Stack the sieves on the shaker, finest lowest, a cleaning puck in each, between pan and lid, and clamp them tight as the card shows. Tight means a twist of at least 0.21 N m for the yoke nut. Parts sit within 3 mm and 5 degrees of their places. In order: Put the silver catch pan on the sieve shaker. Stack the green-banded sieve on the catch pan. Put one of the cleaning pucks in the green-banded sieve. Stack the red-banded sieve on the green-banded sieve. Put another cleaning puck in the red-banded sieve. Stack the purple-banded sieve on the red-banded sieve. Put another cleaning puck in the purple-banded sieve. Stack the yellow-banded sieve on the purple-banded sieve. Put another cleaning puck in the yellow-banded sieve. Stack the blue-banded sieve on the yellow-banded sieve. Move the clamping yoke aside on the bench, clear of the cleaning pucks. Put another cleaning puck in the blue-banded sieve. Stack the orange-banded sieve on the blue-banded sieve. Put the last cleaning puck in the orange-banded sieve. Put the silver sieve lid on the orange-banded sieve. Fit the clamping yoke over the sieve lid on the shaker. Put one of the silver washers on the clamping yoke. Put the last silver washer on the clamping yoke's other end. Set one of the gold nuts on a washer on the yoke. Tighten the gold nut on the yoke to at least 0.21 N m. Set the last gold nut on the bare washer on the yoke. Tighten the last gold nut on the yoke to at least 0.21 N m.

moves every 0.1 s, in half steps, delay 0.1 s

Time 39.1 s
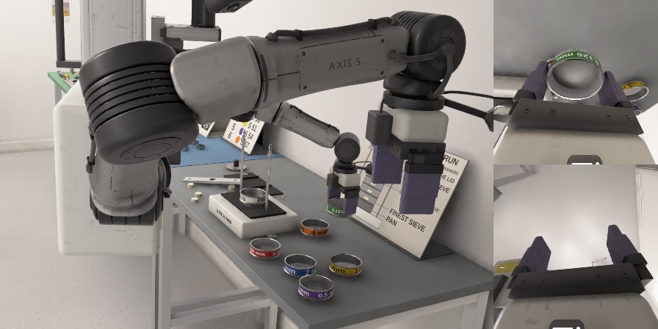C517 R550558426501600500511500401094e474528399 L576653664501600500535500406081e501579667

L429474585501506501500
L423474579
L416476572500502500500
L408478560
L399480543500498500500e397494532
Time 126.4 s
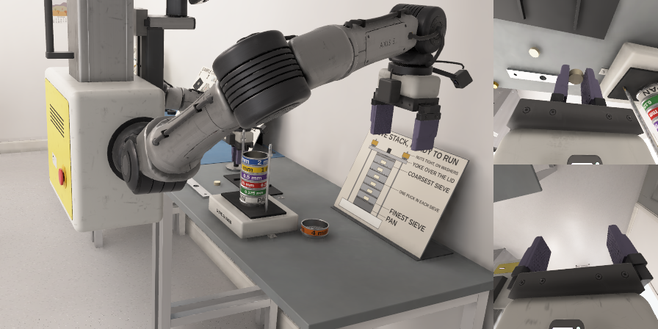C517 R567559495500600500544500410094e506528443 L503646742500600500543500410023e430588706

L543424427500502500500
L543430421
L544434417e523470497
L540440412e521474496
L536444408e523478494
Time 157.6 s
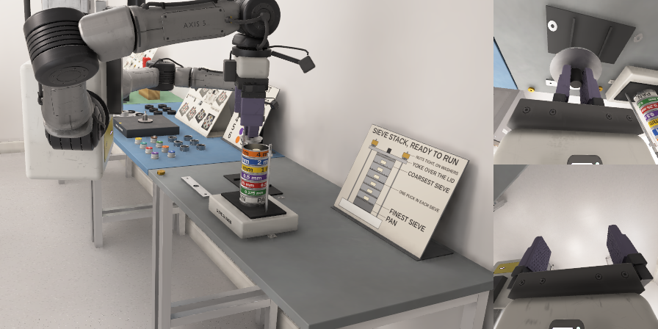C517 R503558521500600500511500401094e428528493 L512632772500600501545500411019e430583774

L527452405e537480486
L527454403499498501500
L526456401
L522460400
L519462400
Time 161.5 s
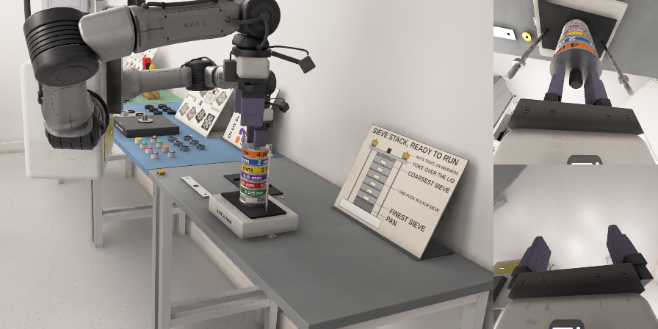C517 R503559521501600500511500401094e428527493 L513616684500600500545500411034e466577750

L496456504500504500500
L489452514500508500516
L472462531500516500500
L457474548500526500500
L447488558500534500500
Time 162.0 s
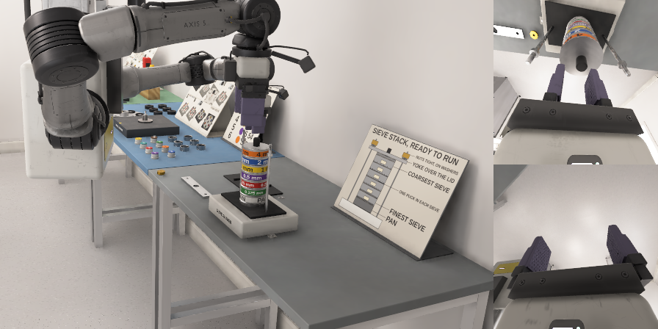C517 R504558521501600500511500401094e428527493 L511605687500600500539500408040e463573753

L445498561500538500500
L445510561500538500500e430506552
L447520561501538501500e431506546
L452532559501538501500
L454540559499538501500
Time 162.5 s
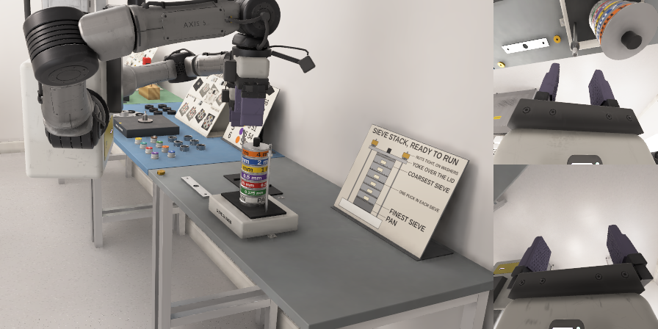C517 R503558521501600500511500401094e428527493 L497606703501600500507500400050e446574766

L457546559500538500500
L457554559501538501500
L459558558500538500500
L460560556500538500500
L462562558500538500500
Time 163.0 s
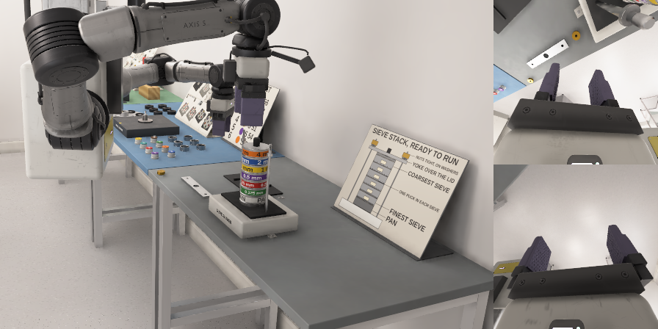C517 R503558521501600500511500401094e428528493 L485619719500600500472500404050e427580775

L463564559500538500500
L463566559500538500500
L464568558500538500500
L464570558500538500500
L464570558501538499500
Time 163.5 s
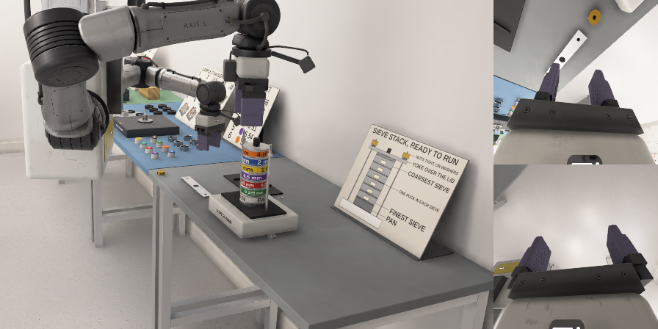C517 R503559521501600500511500401094e428528493 L475636734500600499441499419050e408582780

L464570558501538499500
L466570556500536500500
L467568555501536501500
L472562551500534500500
L477548540500526500500
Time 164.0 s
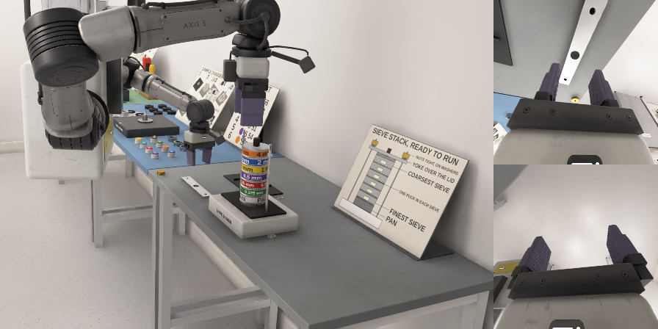C517 R503559521501600500511500401094e428528493 L466655749500600500417500444050e395582780

L484532527501516499500
L493516513501508499500
hold
hold
hold
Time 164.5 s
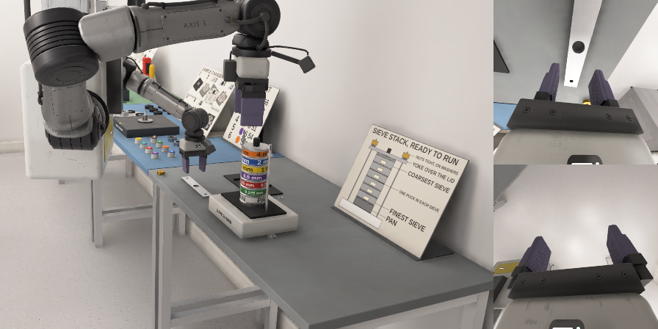C517 R503558521501600500511500401094e428528493 L463662755500600500410500456050e393582780

hold
hold
L501498499
hold
L501500499
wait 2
L500514500
L500530500
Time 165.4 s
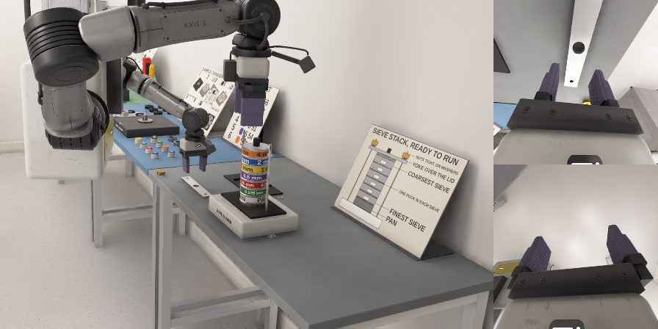C517 R503558521501600500511500401094e428528493 L463662755500600500410500456050e393582780

L499546499
L499554499500500500474
L500550500
L500538500
L499520501
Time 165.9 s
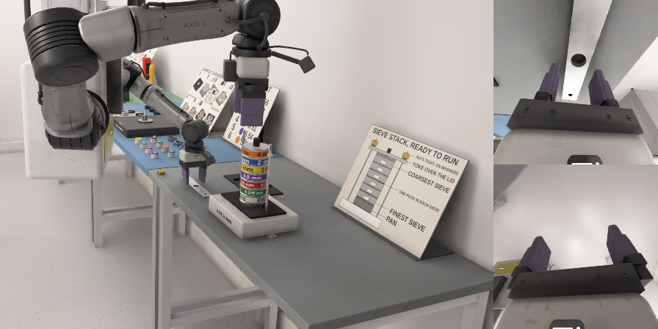C517 R503559521500600500511500401094e428528493 L463673755500600500410500456050e397585780

hold
L500500500
hold
hold
hold
L500484500
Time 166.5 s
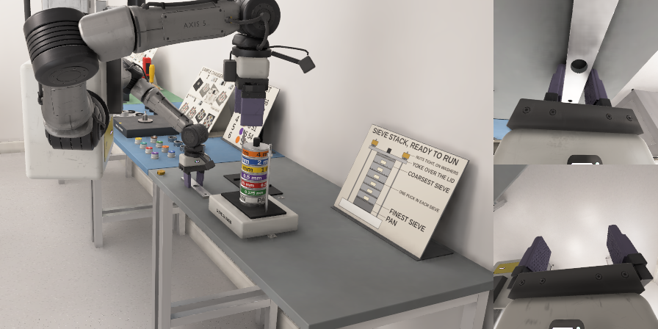C517 R503559521501600500511500401094e428528493 L463676755500600500410500456034e398586780

L501464499
L504436496
L507416490
L513402479
L517400466
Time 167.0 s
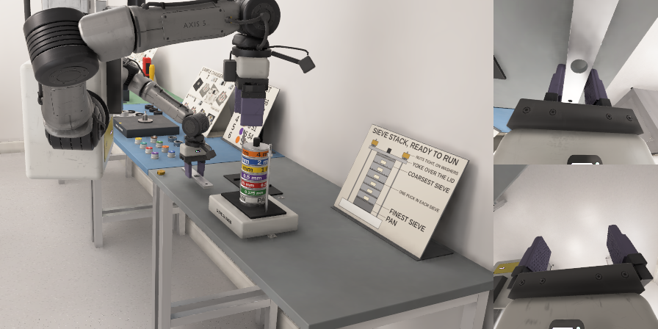C517 R503559521500600500511500401094e428528493 L464664754500600500410500456034e394583780

L524402456
L528406449
L533410442
Re500498500 L534412438499498501500e555496499
L534414435e565492497
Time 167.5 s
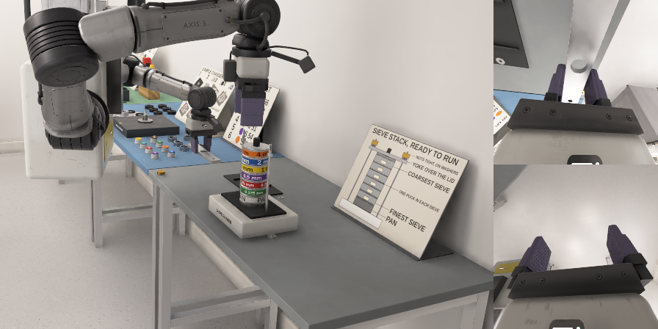C517 R503559521500600500511500401094e428528493 L470639742500600500410500456034e398581780

L537416435500500500500e574490495
L537422432
L541424428
L546432427
L551438424
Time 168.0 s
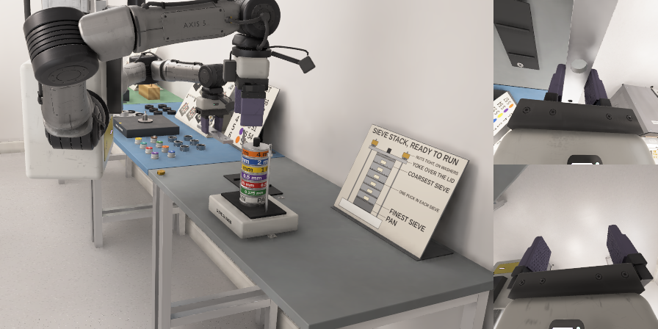C517 R503559521500600500511500401094e428527493 L479617724500600500411500455034e418579778

L557446421
L561456420
L568470421e599482450
L574482424e594484444
L575498431e582492444
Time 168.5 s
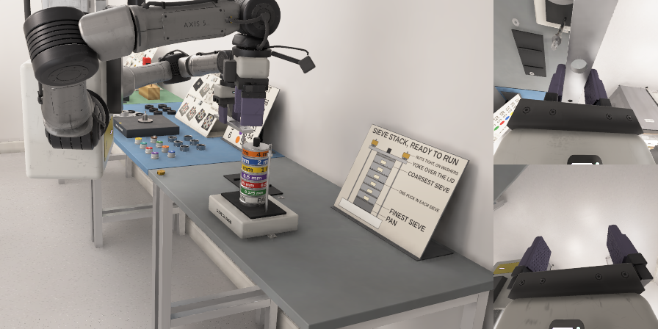C517 R503558521500600500511500401094e428527493 L494604704499600500411500455034e445575767

L571508441e571498444
L555510459
L540510475
L520508489
L506504497
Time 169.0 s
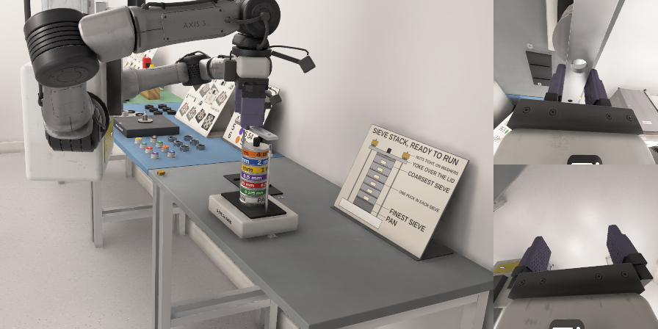C517 R503558521500600500511500401094e428528493 L510605690500600500411500455034e462574754

hold
hold
hold
hold
L500508500
L500518500
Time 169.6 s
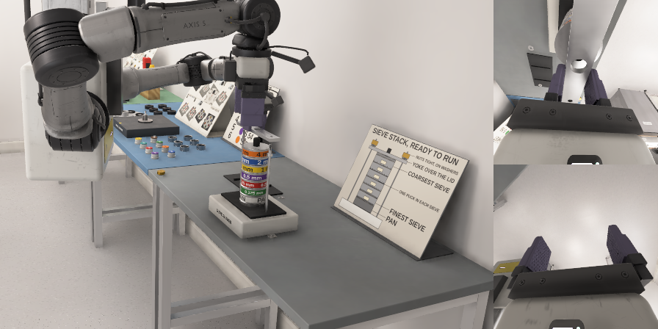C517 R503558521500600500511500401094e428528493 L511606690500600500411500455034e462574754

L499522499
L499518499
L500518500
L501516501
L501510501
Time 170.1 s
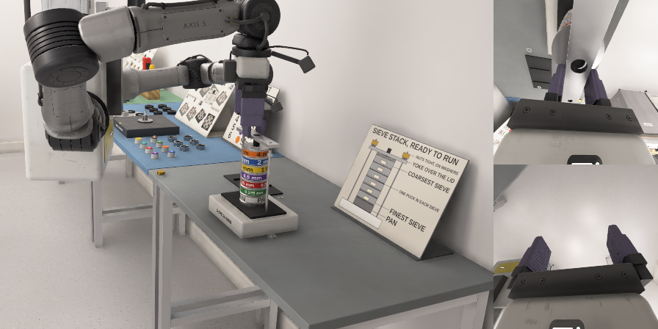C517 R503558521501600500511500401094e428528493 L511611690500600500411500455034e462577754

L500502500
hold
hold
L500504500499502499500
L501510501
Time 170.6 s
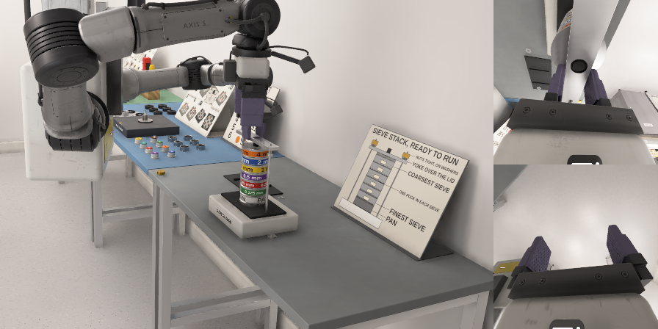C517 R503559521500600500511500401094e428528493 L511612690500600500411500455034e462577754

L501516501
L500518500
hold
hold
hold
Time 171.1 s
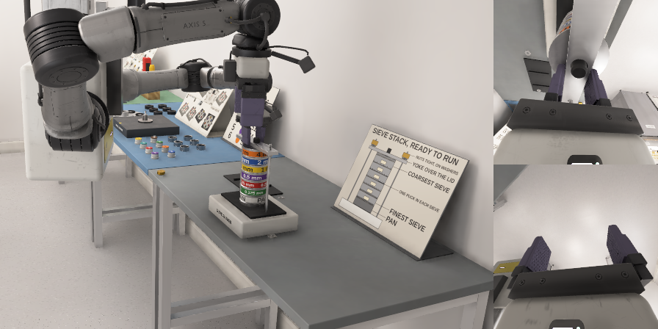C517 R503559521500600500511500401094e428528493 L511616690500600500410500456034e462579755

L500500500500500500516
hold
hold
hold
hold
hold
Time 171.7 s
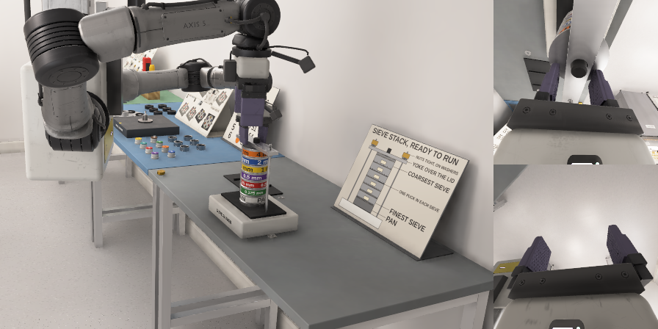C517 R503559521501600500511500401094e428528493 L511616690500600500410500456050e462579755

L500492500
L500476500
L499464504
L496462510
L487468530500500500486
L473478555500502500500
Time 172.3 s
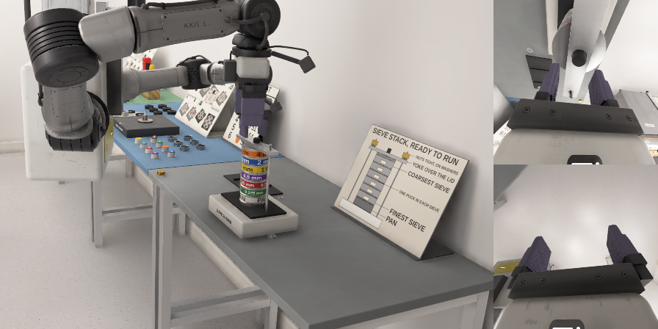C517 R503558521501600500511500401094e428528493 L510610691500600500410500456050e461577755

L461490580
L456504597501504501500e419502558
L463518604e412504556
L473532606
L484542603
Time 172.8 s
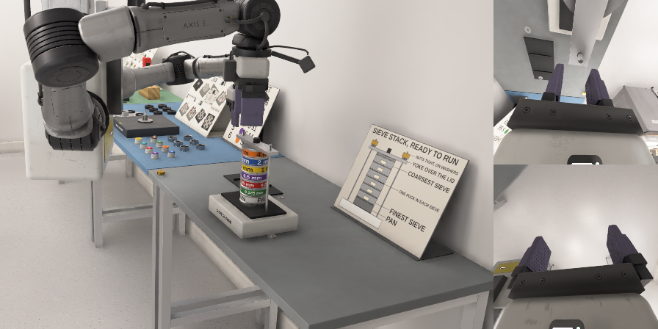C517 R503558521501600500511500401094e428528493 L502608712500600500409500458036e444576768

L493552600500500500500
L500560599
L505564596
L508564593
L510566592
